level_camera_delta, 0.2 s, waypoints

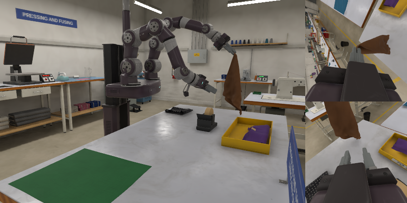R 337 162 1200, 83 46 31, 35 0 -94, 40. L 491 -54 1319, 66 66 -35, -66 74 13, 2. Base. Camera 1195, 0 19 98, 100 0 0

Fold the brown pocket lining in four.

R500503501500500500500 L498501500493488506499 B500500500
